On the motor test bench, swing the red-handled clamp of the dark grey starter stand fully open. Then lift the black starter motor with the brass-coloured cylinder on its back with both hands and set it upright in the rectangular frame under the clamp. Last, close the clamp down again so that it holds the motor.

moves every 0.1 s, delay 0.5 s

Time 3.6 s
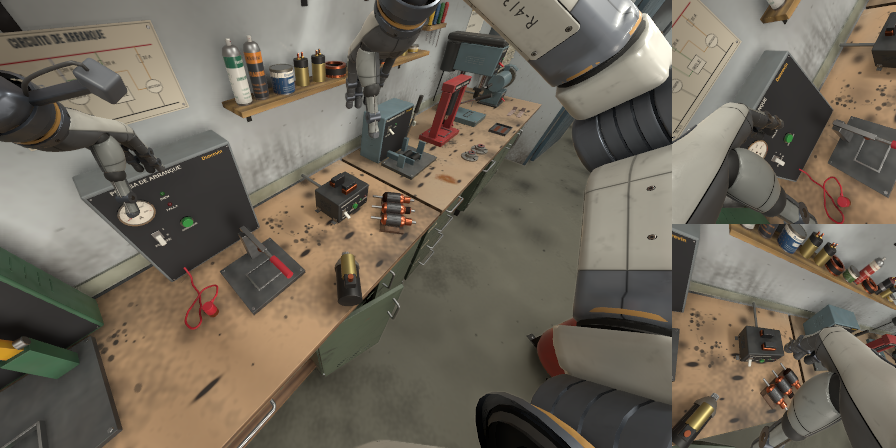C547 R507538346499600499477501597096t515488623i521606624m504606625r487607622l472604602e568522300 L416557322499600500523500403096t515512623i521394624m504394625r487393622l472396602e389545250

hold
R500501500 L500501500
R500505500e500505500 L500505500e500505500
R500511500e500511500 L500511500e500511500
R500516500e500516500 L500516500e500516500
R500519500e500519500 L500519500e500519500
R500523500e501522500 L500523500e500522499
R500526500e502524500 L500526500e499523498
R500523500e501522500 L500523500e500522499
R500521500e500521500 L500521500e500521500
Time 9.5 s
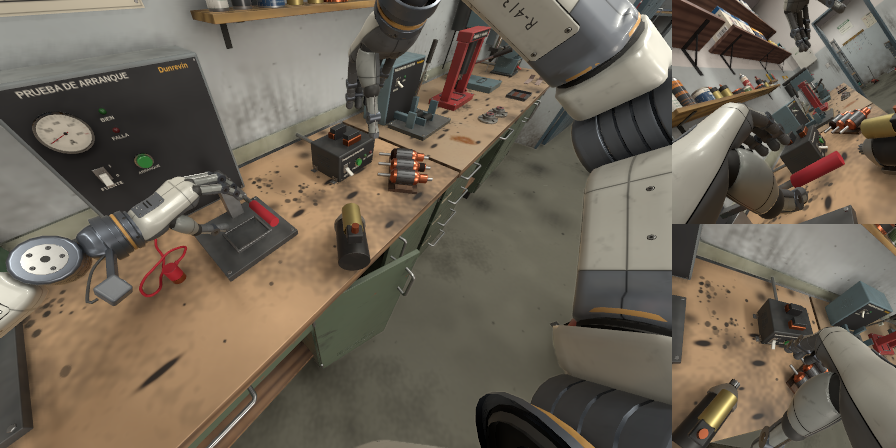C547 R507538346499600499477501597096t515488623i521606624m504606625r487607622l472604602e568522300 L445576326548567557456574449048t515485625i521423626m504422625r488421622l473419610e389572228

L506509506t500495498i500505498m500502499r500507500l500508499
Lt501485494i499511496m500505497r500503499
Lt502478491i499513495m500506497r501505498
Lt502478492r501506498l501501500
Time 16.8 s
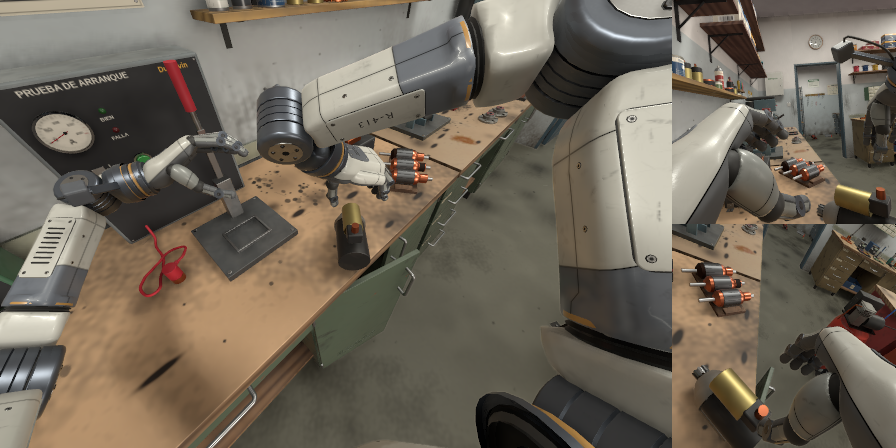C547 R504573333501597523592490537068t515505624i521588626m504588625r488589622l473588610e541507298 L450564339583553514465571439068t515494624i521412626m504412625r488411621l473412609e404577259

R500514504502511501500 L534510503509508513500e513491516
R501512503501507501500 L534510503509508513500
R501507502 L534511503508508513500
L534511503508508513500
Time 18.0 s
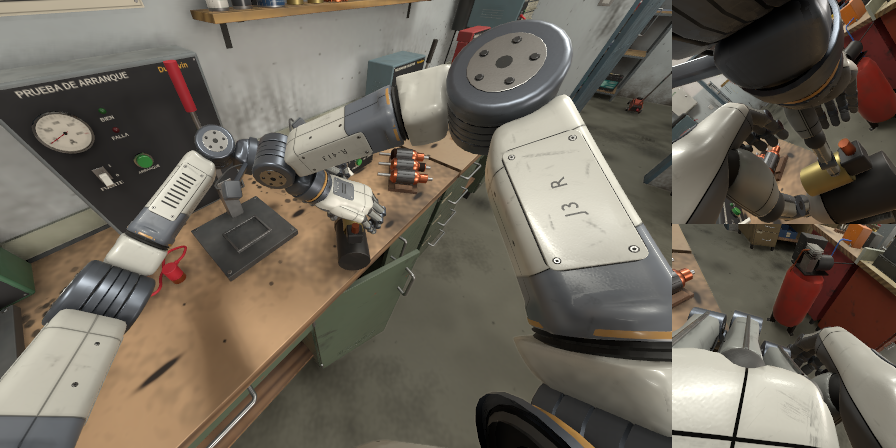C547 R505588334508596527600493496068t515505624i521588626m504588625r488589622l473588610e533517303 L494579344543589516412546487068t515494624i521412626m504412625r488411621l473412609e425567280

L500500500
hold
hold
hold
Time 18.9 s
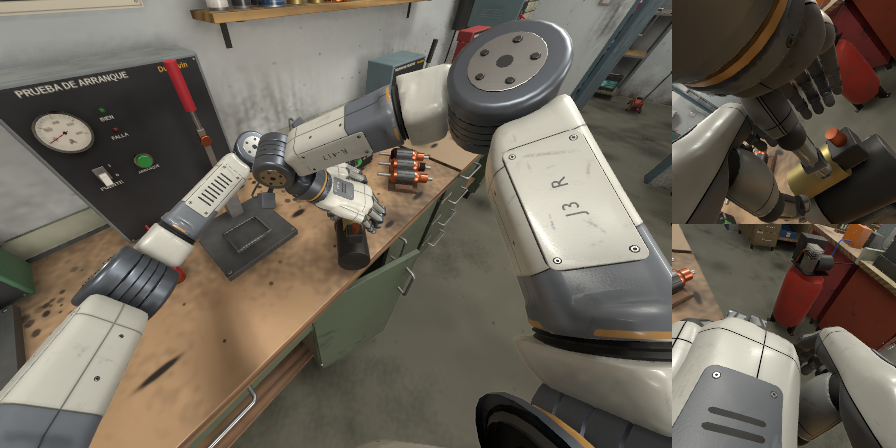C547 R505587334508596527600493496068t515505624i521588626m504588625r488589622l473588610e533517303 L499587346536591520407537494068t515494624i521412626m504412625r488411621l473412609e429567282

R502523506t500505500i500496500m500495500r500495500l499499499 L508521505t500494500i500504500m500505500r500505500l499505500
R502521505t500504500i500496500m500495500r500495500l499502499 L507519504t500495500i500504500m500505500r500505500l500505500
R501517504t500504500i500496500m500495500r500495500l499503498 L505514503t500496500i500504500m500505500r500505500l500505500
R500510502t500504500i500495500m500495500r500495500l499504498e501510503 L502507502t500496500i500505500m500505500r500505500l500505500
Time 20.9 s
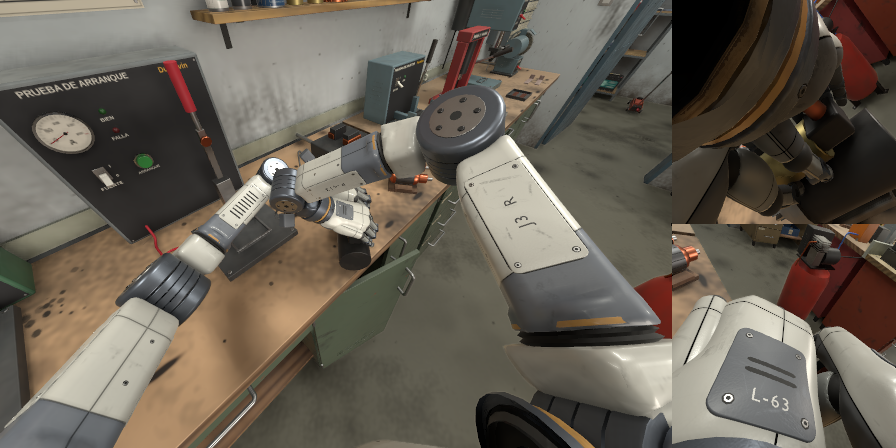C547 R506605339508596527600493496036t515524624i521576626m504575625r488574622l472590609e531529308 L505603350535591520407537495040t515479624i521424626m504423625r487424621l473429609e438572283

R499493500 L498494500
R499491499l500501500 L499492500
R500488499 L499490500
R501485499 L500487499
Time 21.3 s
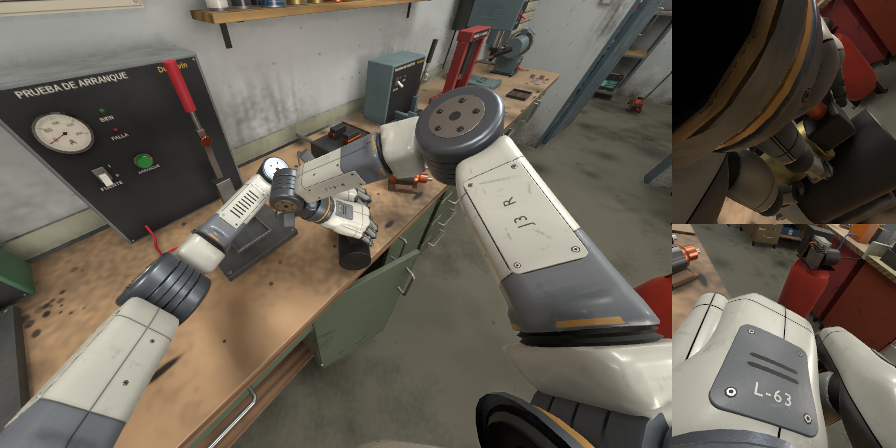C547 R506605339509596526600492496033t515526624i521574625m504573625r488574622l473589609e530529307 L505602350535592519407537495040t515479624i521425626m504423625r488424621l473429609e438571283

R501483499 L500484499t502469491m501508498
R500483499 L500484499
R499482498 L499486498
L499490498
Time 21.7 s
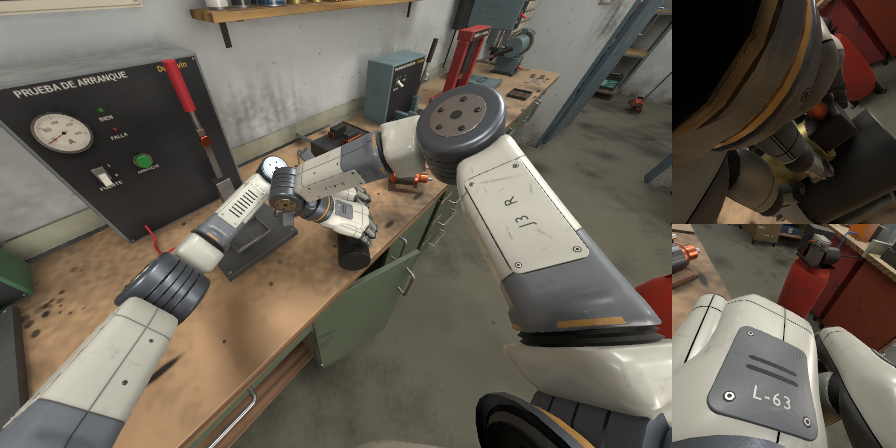C548 R506604339508596527600493496033t514525624i520574625m504573625r488573621l473587610e531529307 L504602349535592519407536495040t515480624i521426626m504425625r488426621l473429609e438571282

hold
R500493498
hold
R499492498501499500500 L498496498500498499500
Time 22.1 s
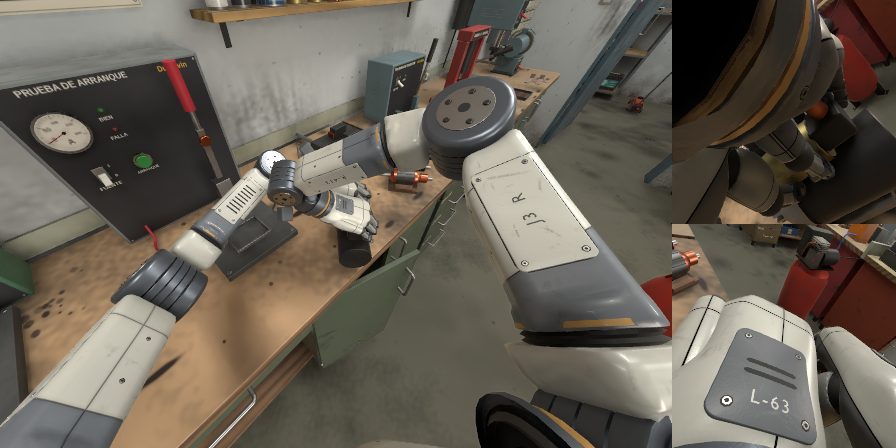C548 R506600339508596527600493495033t513525624i520574625m503573625r488573621l473588610e532526306 L504598350535592519407537495040t516480624i522426626m505425625r488426621l473429609e437569283

R498491498501497500500 L496495498500497499500
R495490498501494501500 L492494499501495500500
R494489499501492501500 L490492499501492500500e482501495
R492488499501491500500 L487491498500490500500e479501493
R491486499501489500500 L485490498500488500500e478501492
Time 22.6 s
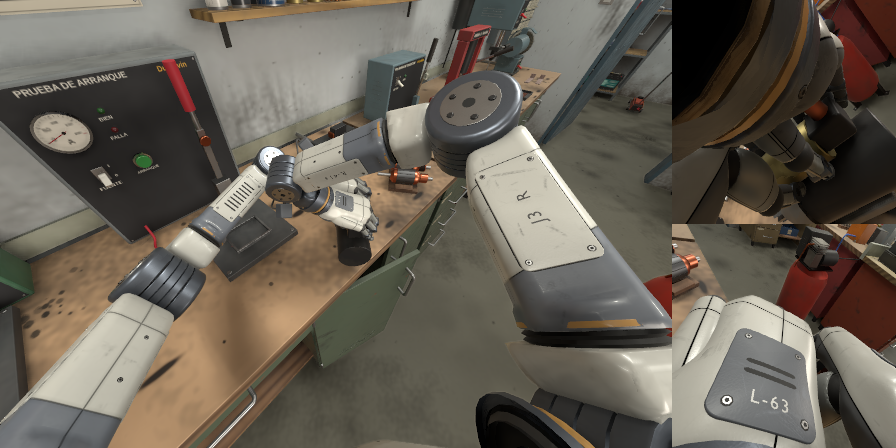C548 R506599339508596527600493495034t513525624i520574625m503573625r488573621l473588610e532526306 L504597350535592519407537494040t516480624i522426626m505425625r488426621l473429609e437570282

R490485500500487500500 L484490498500487500500t500469490r500503500e476499491
R490485500500486501500 L483489498501486500500
R489486501501486501500 L483489498501486500500
R489486501501486500500 L483489498500486500500
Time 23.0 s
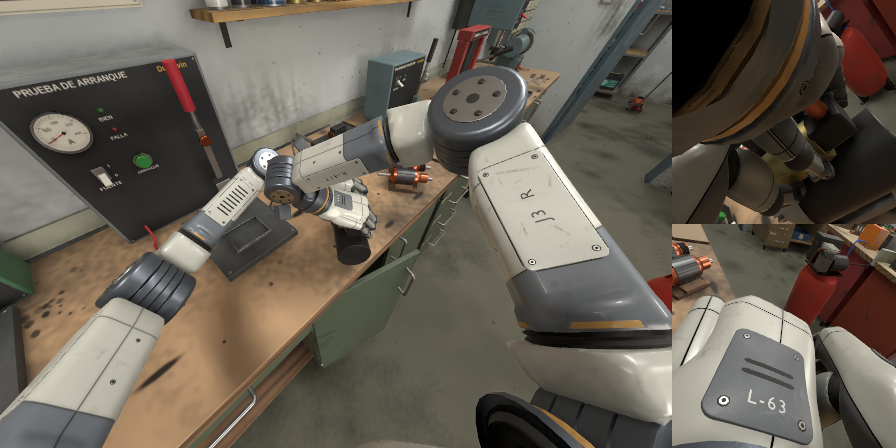C548 R504598339505596528600493505034t513525624i520574625m503573625r488573621l473588610e532524306 L501595350533592523408537486040t516480624i522426626m505425625r488426621l473429609e431570280

R488487501501486500500 L482491498500486500500
R488487502501486501500 L482491498501486500500
R488488502501486501500 L482492498501486500500
R488488502501486501500e505501501 L483492497500486500500
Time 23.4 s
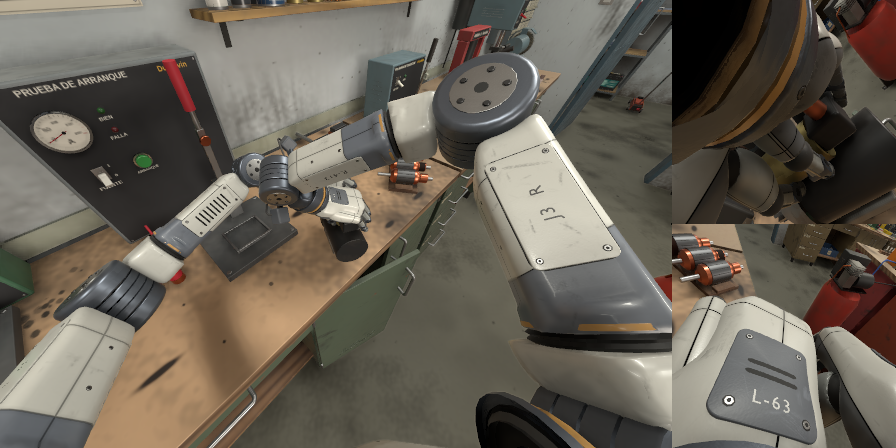C548 R499595340499596528597494525034t513524624i520573625m503573625r488573621l473588610e532521305 L494592350528592529413537467040t516480624i522426626m505425625r487426621l473429609e421570276

R488489502500486501500e507503502 L483493497500486500500
R488489503501486501500 L483493497500486500500
R487490503501486501500 L483494497500486500500
R487490504501486501500 L482494497500486500500r501504499
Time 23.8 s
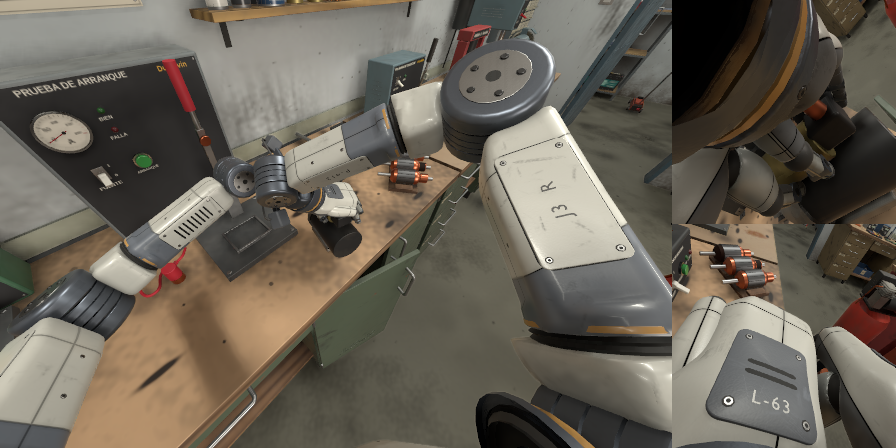C548 R493592341493596527589493545034t513524624i520573625m503573625r488573621l473588610e533519304 L487590350521591534422537450040t516480624i522426626m505424625r487426621l473429609e414569272

R487490504501486501500 L483494497500486501500
R487490504501486501500 L483494498501485501500
R487490504501487501500 L483494497501486500500
R486491504500486501500 L483495497500486500500
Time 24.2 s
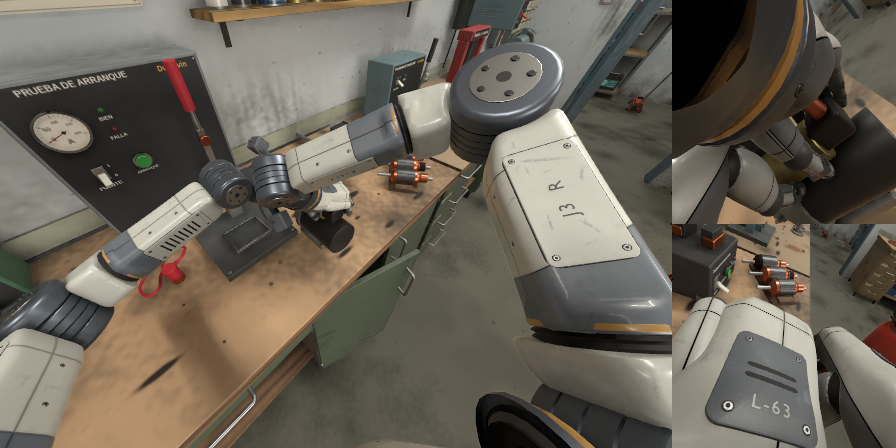C548 R487591342487596525577494564034t513524624i520573625m503573625r488573621l473588610e535520304 L479589350514592538435537434040t516480624i521426626m505424625r487426621l473429609e410570269

R486491505500486501500 L483495497500486501500
R487491505501486501500 L484495497500486501500
R486491505501486501500 L484495497501485501500
R486491505501486501500 L484496497501486501500t499470491
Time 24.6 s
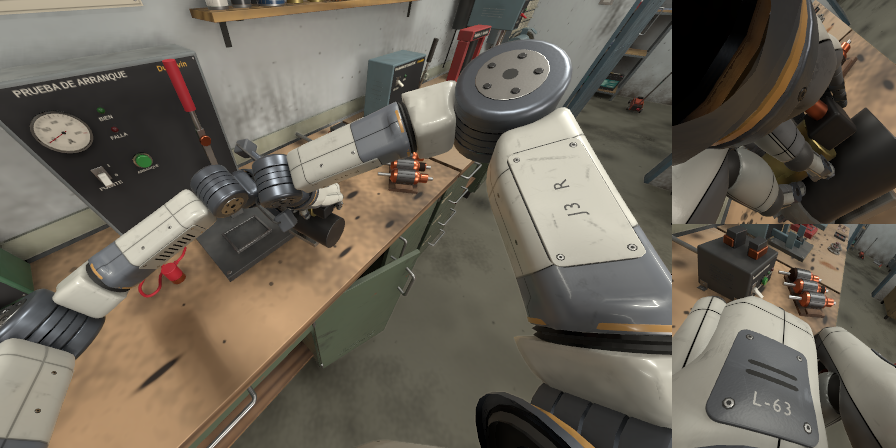C548 R481591344482596521562494578034t513524624i520573625m503572625r488573621l473588610e536520304 L472588349505592540450537421040t516480624i522426626m505424625r488427621l473429609e408571267

R485491505501486501500 L484496497500486501500
R485491505500486501500 L485495497500486501500
R485491505500486502500 L485495496500486501500
R485491505501486502500 L485496496500486501500
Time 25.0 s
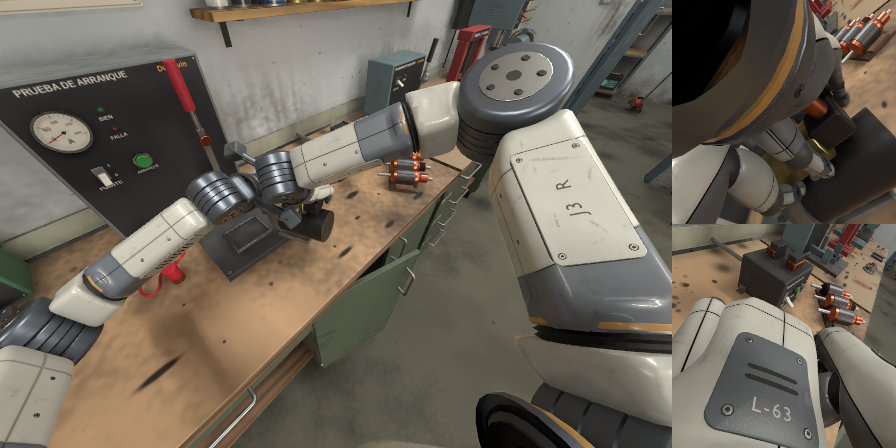C548 R475591346478596517543494590034t513524624i520573625m503572625r488573621l473588610e537521305 L464588349496592540468537413040t516480624i522425626m505424625r488427621l473429609e409573266

R485491506501486501500 L485496497500485501500
R484491506500486501500 L485496497500485501500e503498504
R484491506500486502500 L486496497500486501500e503497504
R484491505501486502500 L486496497500486501500e504499504
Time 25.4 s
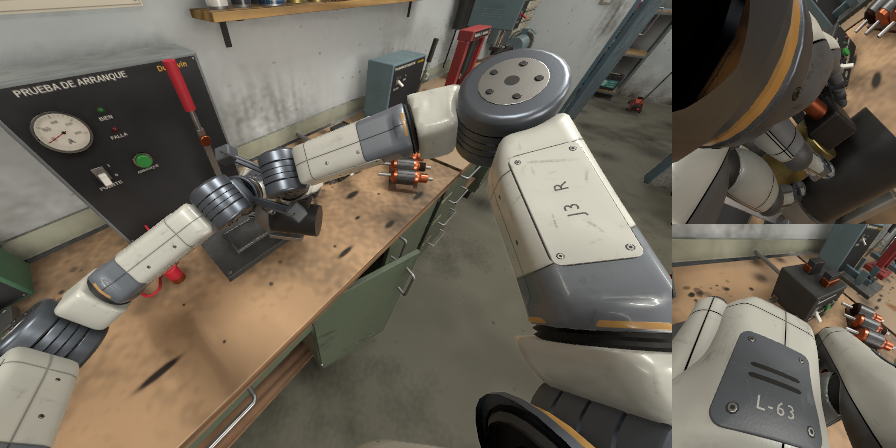C548 R468591347475596511523494597034t513524624i520573625m503572625r488572621l473588610e538522305 L457588349488592538488537408040t516480624i522426626m505424625r488427621l473429609e410574266

R484491505501486502500 L486496497500486501500e506500505
R483491505500486502500 L486496497499486501500e505499505
R482491506500486501500 L486495497500486501500t498470490e506498506
R482491506500486502500 L486496497500485501500e507498506
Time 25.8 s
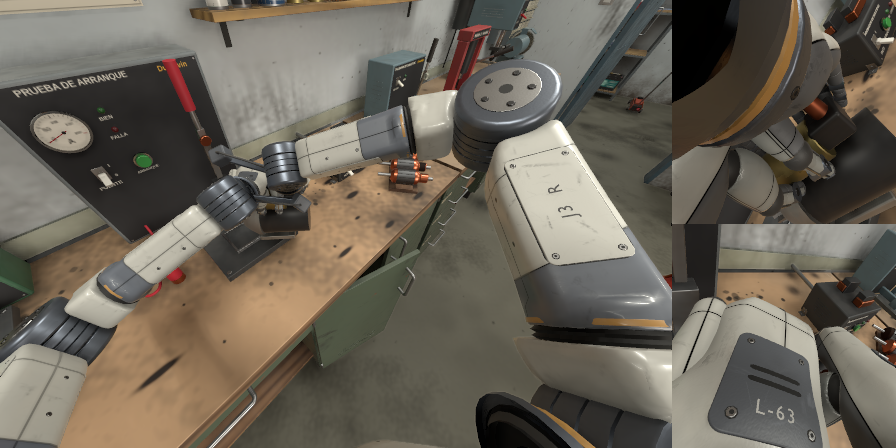C548 R461591349473596505501495600034t513524624i520573625m503572625r488572621l473588610e537525306 L450588348480592535508537407040t516480624i522426626m505424625r488427621l473429609e411574267

R483492505500486502500 L487496497500485501500e507498506
R483491505500486502500 L488496497499486501500e507498506
R482491505500486502500 L488497497499486501500e507498506
R481492505501486502500 L487497497500486501500e508498506
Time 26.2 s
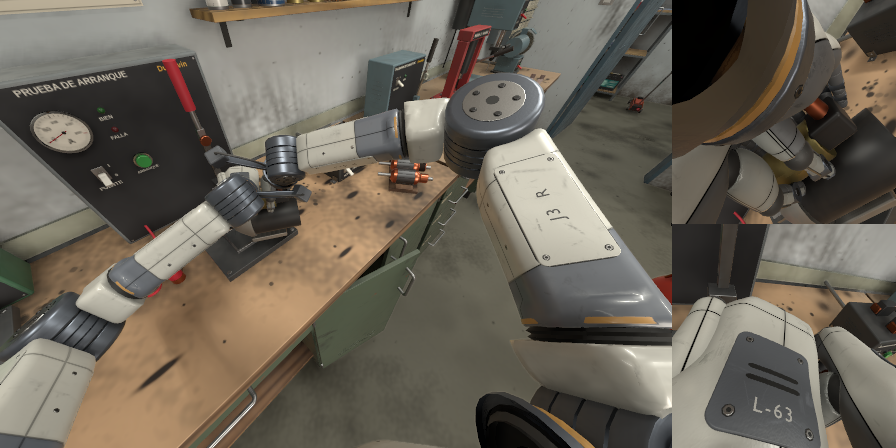C548 R454591351472596500480495598034t513524624i520573625m503572625r488572621l473588610e535528307 L443589348473592529527536411040t516480624i522425626m505424625r488427621l473429609e414574269

R481491505501486502500 L488497497500486502500e508498506
R482491504500487502500 L490496497500487501500e508498506
R485490504500490503500 L492496497499489501500e507497506
R487490503500492503500 L494496498499491501500e506497505
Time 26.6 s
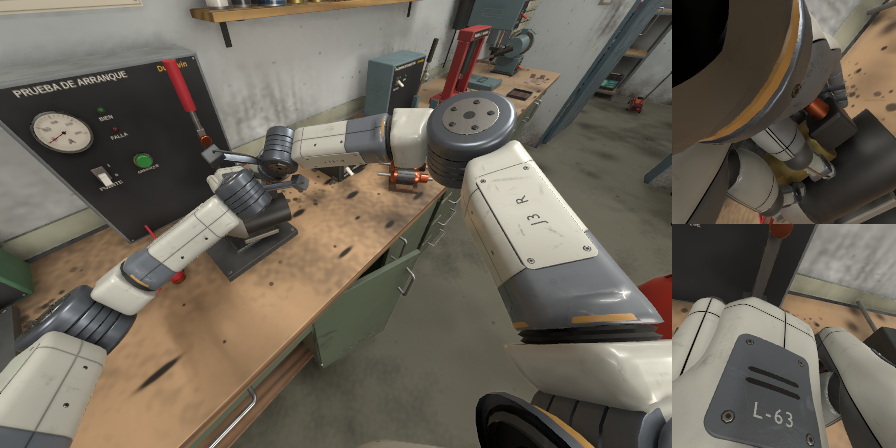C548 R447592353473596493460495591034t513524624i520573625m504572625r488572621l473588610e531533308 L437589347467592522546536419040t516480624i522425626m505424625r488427621l473429609e417574272

R491490502500494503500 L497495498500494501500e504497503
R494489501500496503500 L499495497500496501500e502497502
R496489500
R497489500501500502500
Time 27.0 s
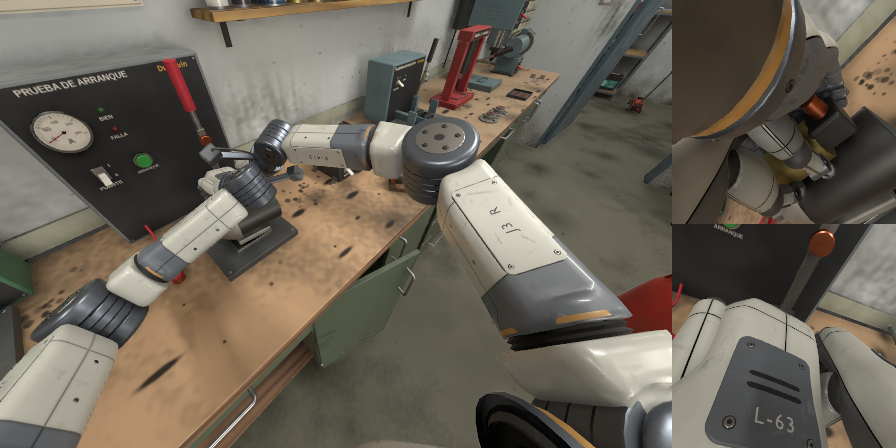C548 R440593354476596488442496582034t513524624i520573625m504572625r488572621l473588610e525540307 L431590347463592516561537430040t516480624i522425626m505424625r488427621l473429609e420574274

hold
hold
R499491501 L503497498500501501500
R499493501501502503500 L503499498501502501500
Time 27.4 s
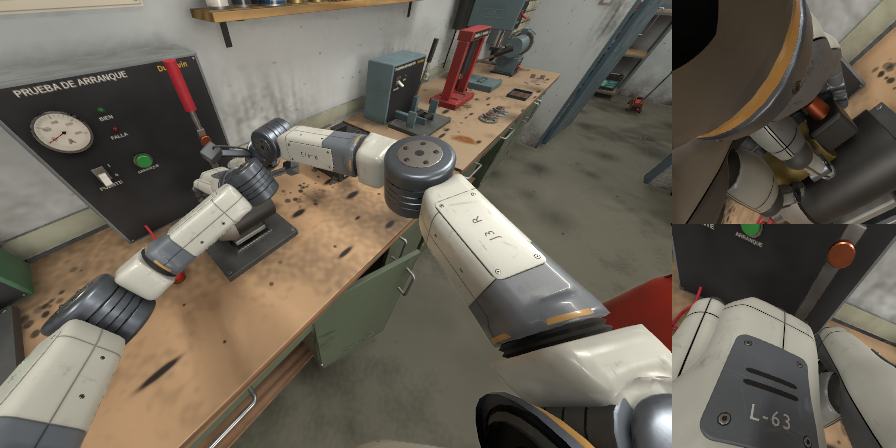C548 R437594355476596485436495576034t513524624i520573625m504572625r488572621l473588610e522543307 L429591347462592512567537435040t516480624i522425626m505424625r488427621l473429609e421573275

R499494501502503503500 L503501498501503501500
R499495500502503503500 L503501498501503501500t497470491m499509498
R499496501 L503502497
R499497500501501502500 L502503497
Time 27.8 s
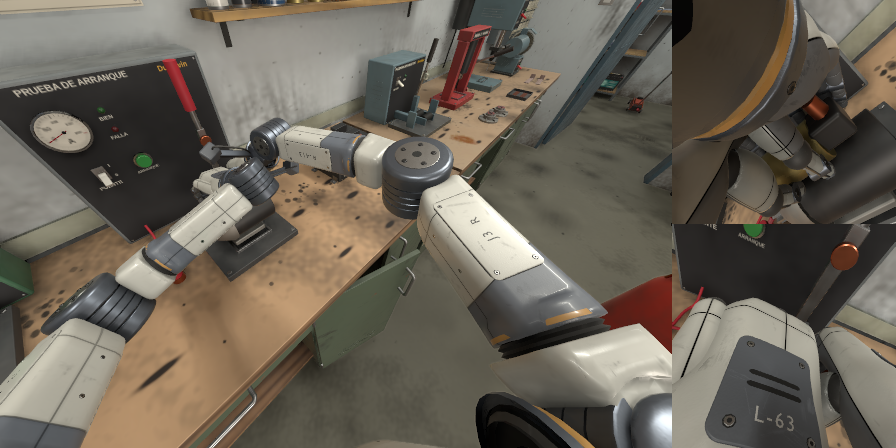C548 R437594355476596486435495576034t513524624i520573625m504572625r488572621l473588610e521543307 L429591347462591512567537436040t516480624i522425626m505424625r488427621l473429609e421573275

R498497500 L502503497
R498496501 L502502497
R498494501 L502500497500500501500
R499493501 L502498497
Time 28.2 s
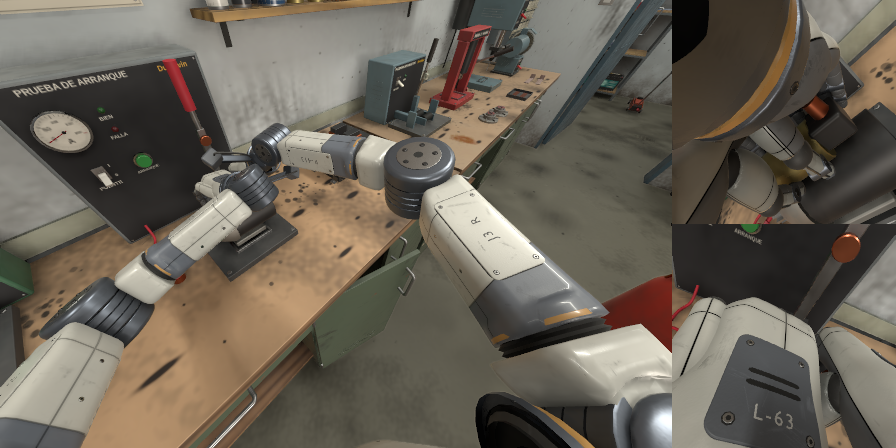C548 R437596356475596488438493578034t513524624i520572625m504572625r488572621l473588610e522543307 L429593348462591515565538434040t515480624i521425626m504424626r488427621l473429609e420575273

R499495500500500501500 L502498497
R499496500 L502499497
hold
hold
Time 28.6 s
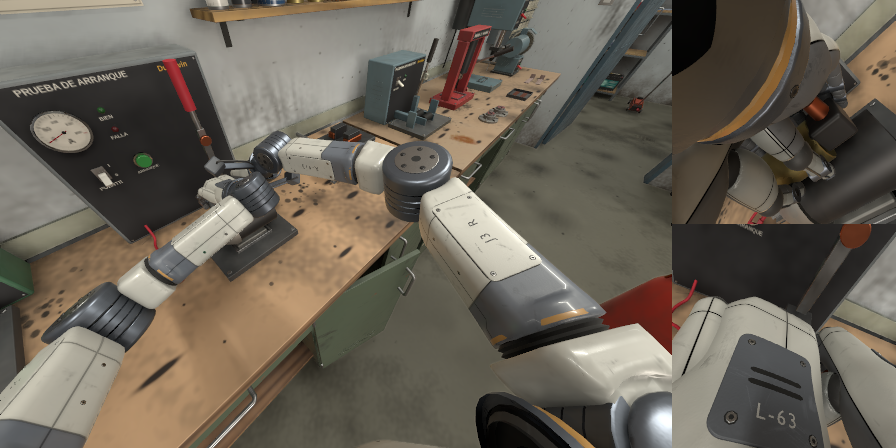C548 R437599356475596489438493578033t513524624i520572625m504572625r488572621l473588610e522545307 L429596348462591516565539434040t515480624i521426626m504425626r488427621l473429609e420576273

R498501500499501501500t502516496i500492498m500496499r500499500 L501501498t498484497i500510498m500504499r501502500
R498500500t500501500i500500501m500501500r500500501l500501500 Lt501500500i500500501m500501500r500501500
Rt500498500i500503500m500503500r500503500l500502499 L500500497t500502500i500498500m500498500r500498500l500498500
R499499500t500497500i500504500m500505500r500505500l500504499 Lt500504500i500496500m500496500r500496500l500495500
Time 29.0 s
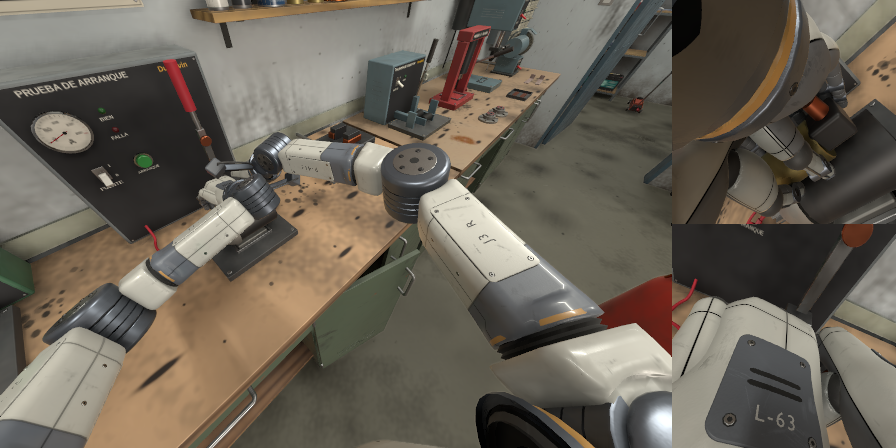C548 R437600356476596489437493578033t513523624i520572625m504572625r488571621l473588610e522545307 L429596348461591516565539435040t515480624i521426626m504425626r488427621l473429609e420576273

R499498499t501490500i500511500m500510500r500511500l500509496 L500500498499500500500t499511499i500491499m500490499r500492500l500486500
R500498499t502483499i500514500m500514500r500514501l500512495 Lt499515499i499485499m500486499r500486500l500485500
R501497500t503484499l500508497 L500500499t500510500i499491500m500492500r500489500
R503493500t502493500r500506500l500501500 L500499499i500497500
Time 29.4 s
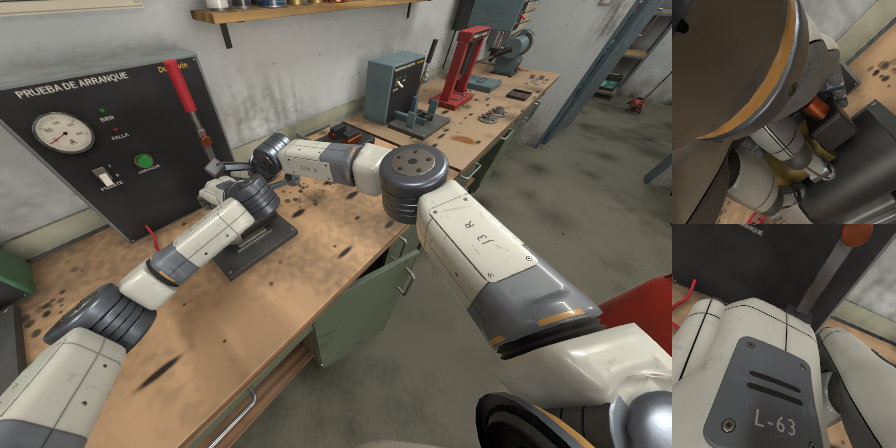C547 R437600357475596490438493578038t512520624i520573626m504573625r488572621l473588609e521545307 L429596348461591516565539435044t516482625i522424626m504423626r487426621l473429609e420577273

R506482501t501500500l500496502 L501495497500500499500t500500501
R509470503l500494503 L503491496502501497500t500499500l500499500
R515463505t500502500l500493503 L505486496504503494500
R521459507 L506482496506503491500l500498500
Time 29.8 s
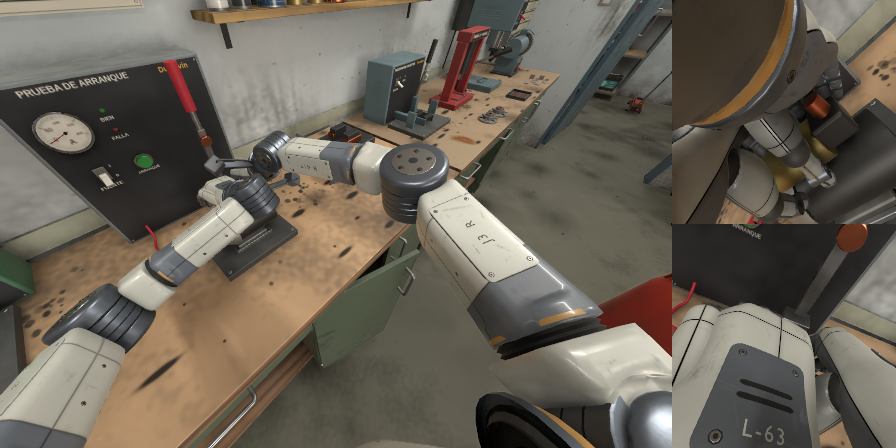C547 R437598357475596489438493578067t514505624i521587625m504587625r488586622l473600605e521545308 L429596348461591516565539434070t515495624i521410626m504410625r487413621l473412609e420577273

R529460508l500497501 L505478496508504488500
R534466509 L501476497509505486500t500494500i500504500m500505500r500505500l500504500
R539480511 L496476499509505485500l499503500e483498489
R542494512 L492478500509505485500t500494500i500504499m500505499r500505500l499501500e482498487
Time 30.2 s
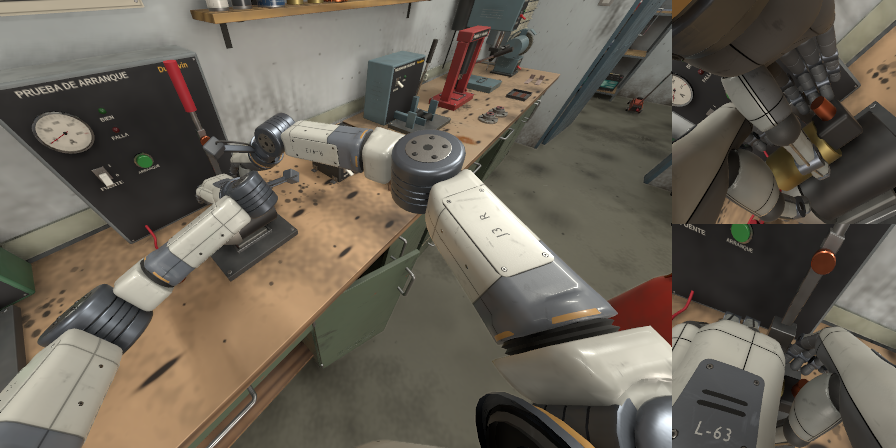C547 R441587358475596489438493578068t515505624i521588625m504588625r488588621l472594608e526539308 L430592347466592519565538434069t515495624i521411626m504411626r487411621l473411609e418576272

R539506511 L489479501510505485500t500496500i500504500m500505500r500504500l499498499e483500485
R530514508 L488480502510505486500t500499500i499500500m500501500l499499498
R521514506 L486480502510505486500t500494500i500503500m500502500l499500498
R513510504 L485481503510505485500t500499500l499497498
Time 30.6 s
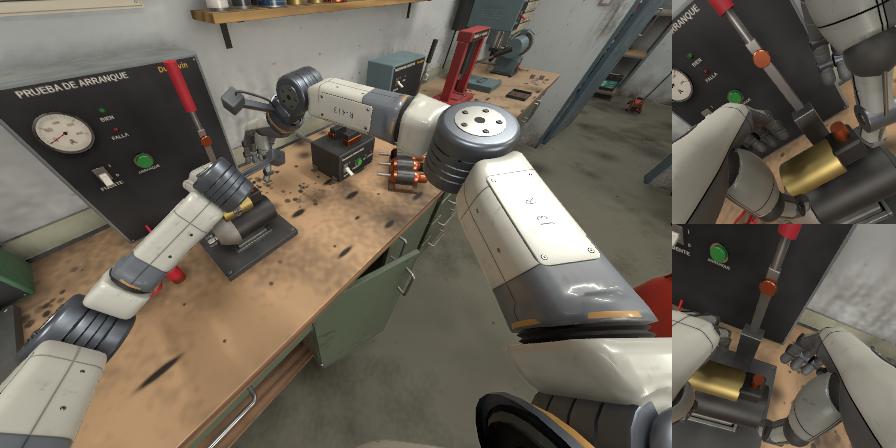C547 R455573362475596489438493578068t515505624i521588625m504588625r488588621l473591609e537533309 L431583346487593533568533434061t515491624i521414626m504415626r487415621l474416611e413576269

R506504502 L484482503510505485500t500495500i500503500m500502500l499500499
L483482503510505485500t500502500
R500500500 L483482503510505485500
L483483503509505486500
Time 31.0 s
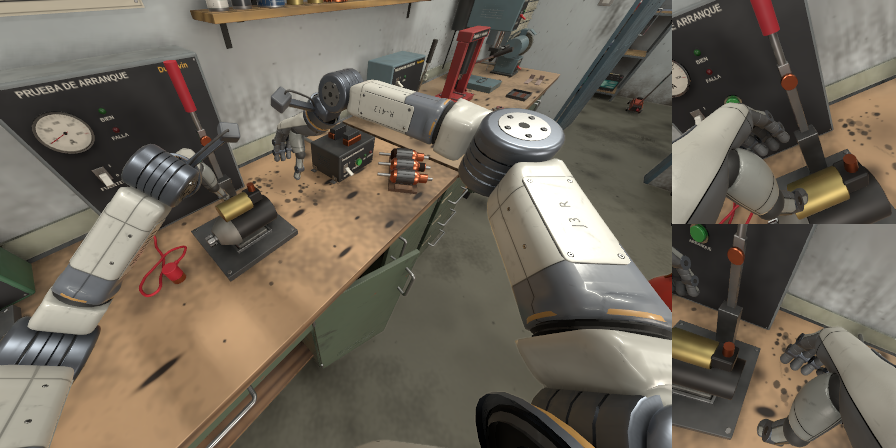C547 R469577366475596489438493578068t515505624i521588625m504588625r488588621l472591609e548536309 L427573347510588547569528433055t515487624i521417625m504418625r487419621l473418610e406577262

L483484504509505486500
L483484504510505485500
L483484504510505485500
L483484505510505485500
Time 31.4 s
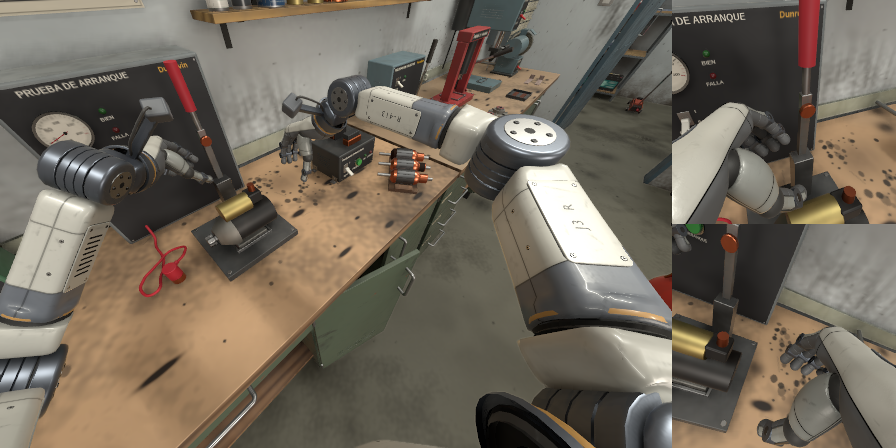C547 R471578367475596489438493578068t515505624i521588625m504588625r488588621l472591609e549536309 L421565349533575558570522432051t515486624i521420625m504420625r487419621l472417609e401578255

L484484505510505485500
L485484506510504486500
L487484507510504486500
L488483508510505485500
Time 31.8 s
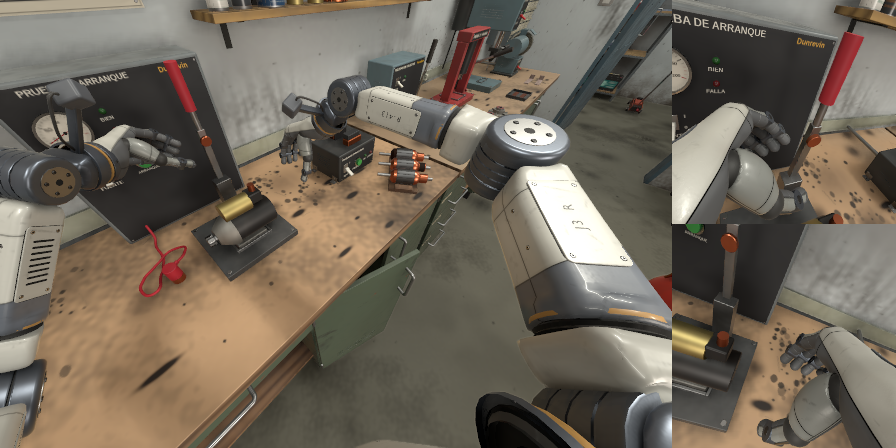C547 R471578367475596489438493578068t515505624i521588625m504588625r488588621l472591609e549536309 L414557351552556564568517429052t515487624i521420625m504420625r487419621l472418609e400580250

L490483509510505485500
L493483511510505485500
L499484514509505486500
L505486515509505486500t500494500i500506500m500506500r500506500l500508500
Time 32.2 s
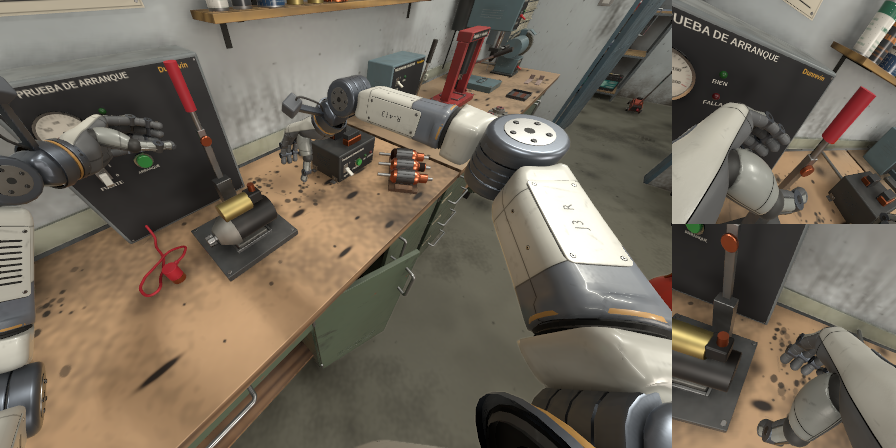C547 R471578367475596489438493578068t515505624i521588625m504588625r488588621l472591609e549536309 L408549353567533566566514426052t515487624i521420625m504420625r487419621l472418609e401581251

L513490517509505485500t500488500i500512500m500512500r500512500l500514500
L520493519509504486500t500488500i500512500m500512500r500512500l500513500
L525495520506502492500t500490500i500512500m500512500r500512500l500513500
L526495519502501497500t500490500i500512500m500512500r500512500
